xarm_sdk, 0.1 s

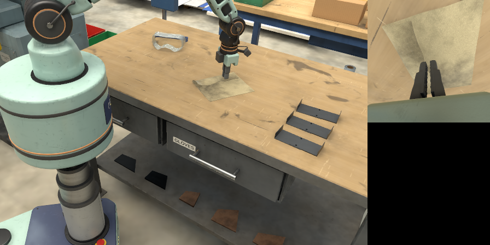R 621 136 199, -1 3 -100, 18 -98 -3, 6. Camera 232 -1007 875, 16 79 -60, 98 -18 2
arm.set_servo_cartesian([621.1, 135.8, 199.0, -178.0, 0.1, 10.4])
arm.set_gripper_position(63)

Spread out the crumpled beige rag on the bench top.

arm.set_servo_cartesian([622.6, 133.5, 197.9, -178.2, 0.0, 11.2])
arm.set_gripper_position(0)
